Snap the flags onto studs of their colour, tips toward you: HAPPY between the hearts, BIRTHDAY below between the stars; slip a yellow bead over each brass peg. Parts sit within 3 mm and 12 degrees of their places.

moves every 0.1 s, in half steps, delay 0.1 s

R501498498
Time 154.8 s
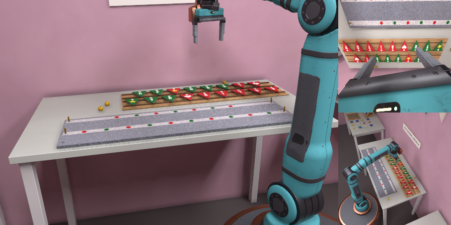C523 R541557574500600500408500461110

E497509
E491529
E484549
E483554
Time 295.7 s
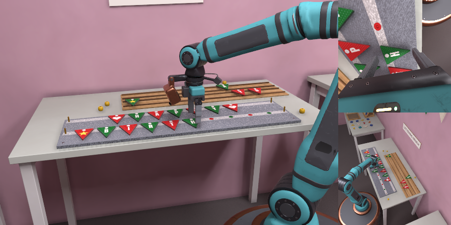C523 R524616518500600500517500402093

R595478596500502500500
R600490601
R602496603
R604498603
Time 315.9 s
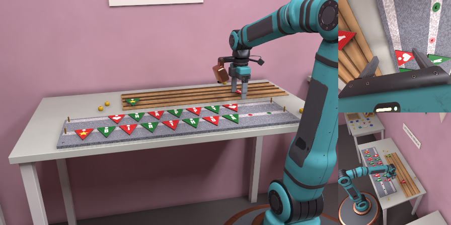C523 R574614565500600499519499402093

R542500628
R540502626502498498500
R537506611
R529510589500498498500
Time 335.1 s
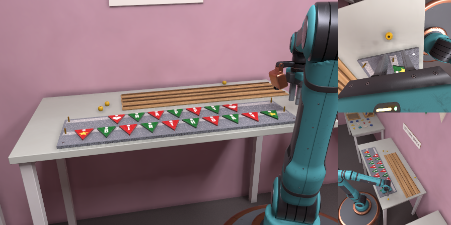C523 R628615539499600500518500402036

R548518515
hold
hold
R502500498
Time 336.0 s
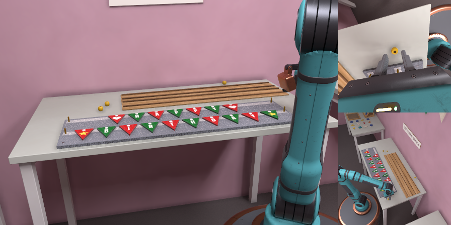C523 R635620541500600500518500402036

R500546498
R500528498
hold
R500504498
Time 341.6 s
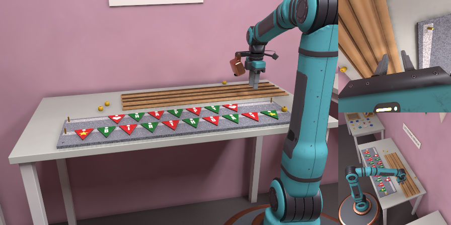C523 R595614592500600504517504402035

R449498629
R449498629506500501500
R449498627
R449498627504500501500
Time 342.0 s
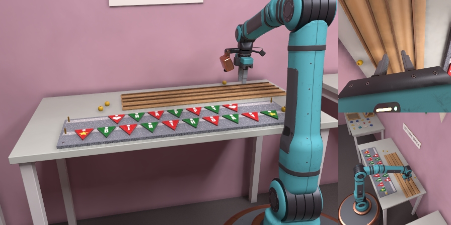C523 R587614613499600506517506402035

R450500627504500501500
R450502625506500501500
R454508612
R464516589
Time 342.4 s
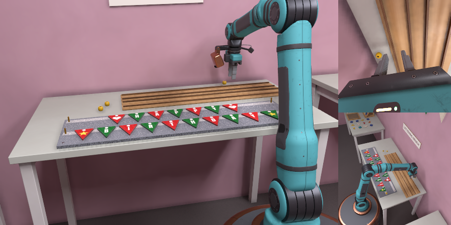C523 R579614635499600508517508402035

R478516559504500501500
R489512531
hold
hold
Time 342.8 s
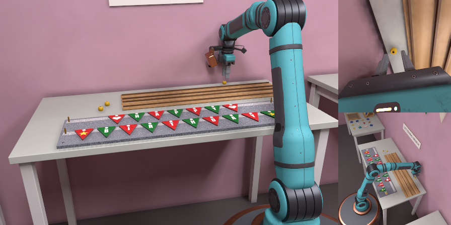C523 R574617647499600510517510402035

hold
hold
R498496498
hold
R497494495
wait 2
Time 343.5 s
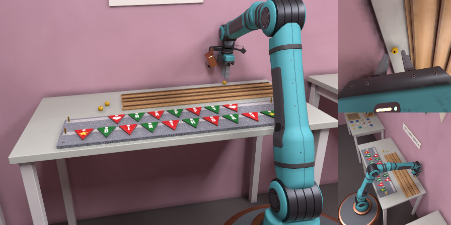C523 R574617647499599510517510402035

hold
hold
R498518500
R497538504
R497550504
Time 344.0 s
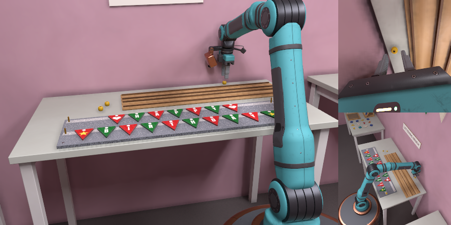C523 R574618647499599510517510402035

R499544504
R500528500
hold
hold
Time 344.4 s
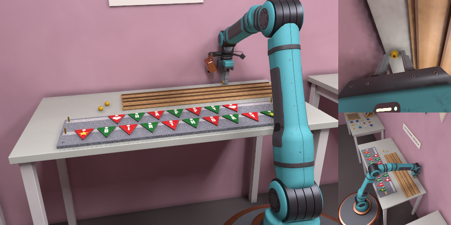C523 R573625648499599510517510402035

R498498500500500500464
R498498500
hold
hold
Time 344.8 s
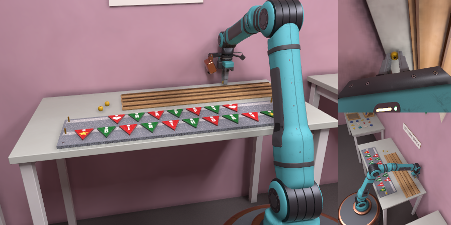C523 R573626648499599510517510402020

R500494498
R500478498
R501458494
R509438473
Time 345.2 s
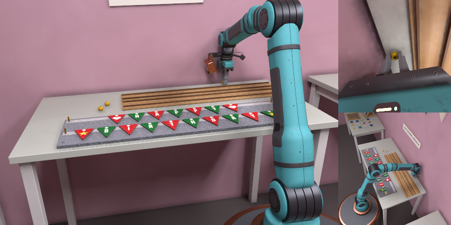C523 R573625648499599510517510402020

R521428449498500500500
R534440419
R547460394496500499500
R553480381496500499500
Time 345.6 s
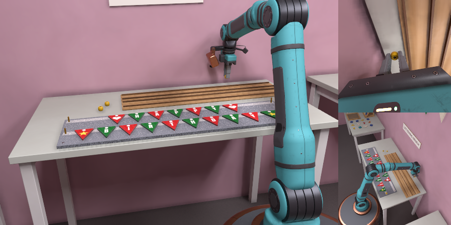C523 R576615642498600510517510402020

R554492375494500499500
R554496373
R555498373494500499500
R557498372
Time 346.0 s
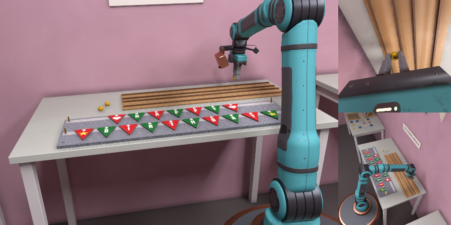C523 R586613620499600507517507402020

R555498372494500499500
R557498372
R555498374494500499500
R555498374
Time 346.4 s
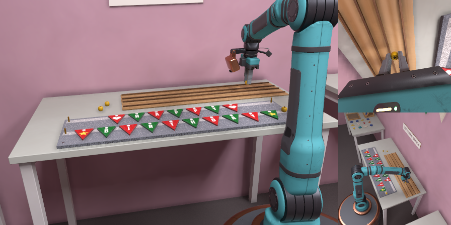C523 R594613602499600505517505402020

R555498374494500499500
R555498374
R554498378494500497500
R547502397
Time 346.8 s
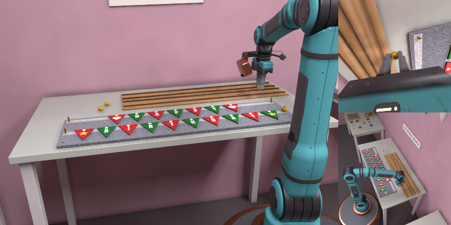C523 R604613579499600502517503402020

R535504419496500497500
R521504451496500499500
hold
R504498491
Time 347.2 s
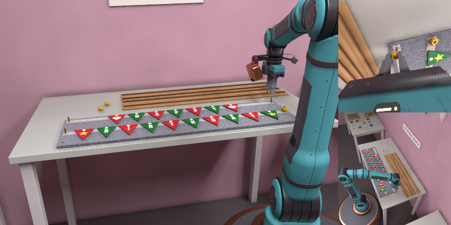C523 R610614566500600501518501402020

hold
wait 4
R500500498
R502500498
hold
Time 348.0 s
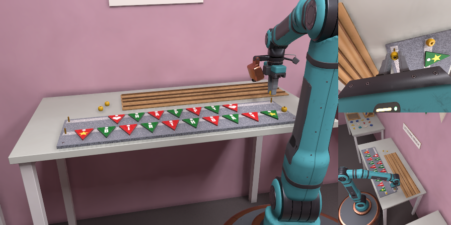C523 R610614566500600500517500402020

hold
hold
R498506498
R498514500
R500520500
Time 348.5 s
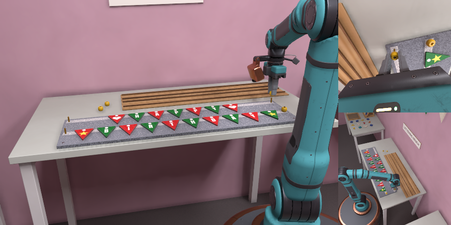C523 R610615566500600500517500402020

R500522498
R500524498
R500526498
R500526498
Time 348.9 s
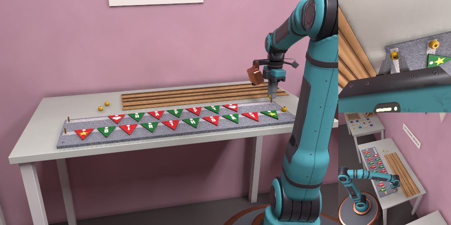C523 R610619566500600500517500402020

R500524498
R500516498
hold
hold
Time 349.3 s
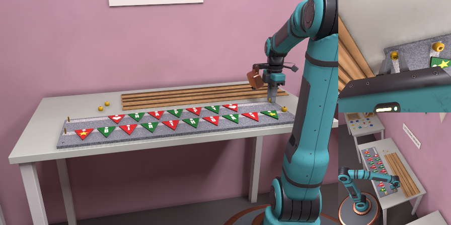C523 R610623566500600500517500402020

hold
R500498498500500500516
hold
hold
R498498498
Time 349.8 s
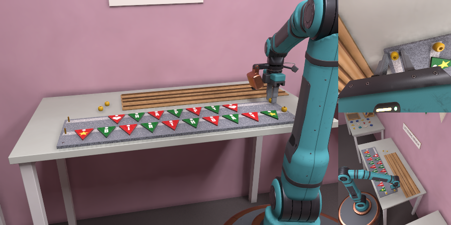C523 R611623566500600500517500402035

R498488498
R498468498
R480452500
R443446502
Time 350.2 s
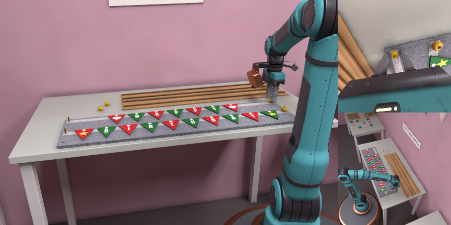C523 R610619566500600500517500402035

R404456505
R375472508
R361486508
R354494509
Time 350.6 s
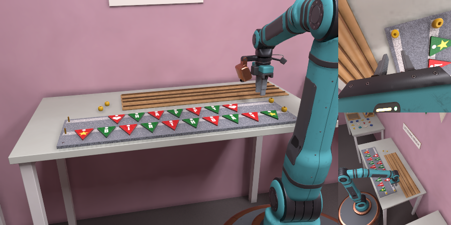C523 R592614567500600500517500402035

R352496509
R350498508
R350500508
R350500508
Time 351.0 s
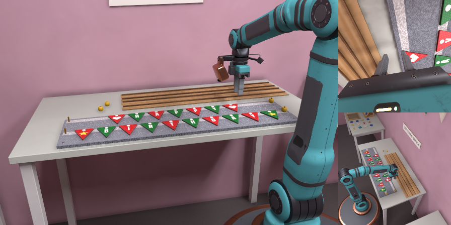C523 R568614569501600500517500402035

R350500508
R350500508
R352498509
R352500509
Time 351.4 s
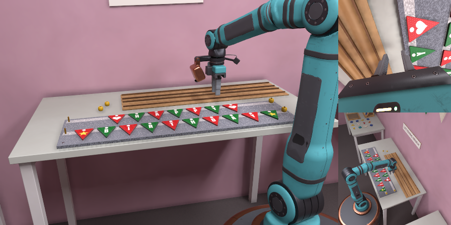C523 R547614571501600500517500402035

R352498508
R350500508
R350500508
R350500508
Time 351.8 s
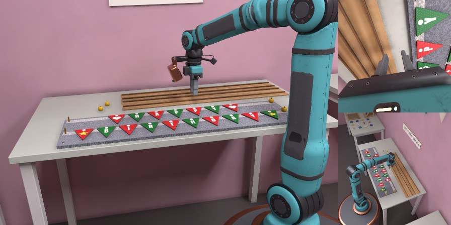C523 R523614572501600500517500402035

R352498509
R352498508
R352500508
R352500510
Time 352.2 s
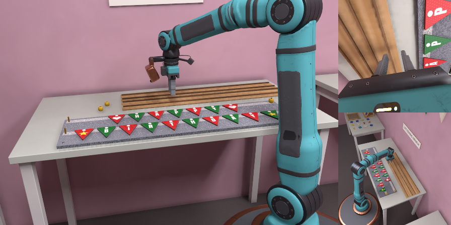C523 R496614574500600500517500402035

R352500511
R352498509
R354498509
R354498509
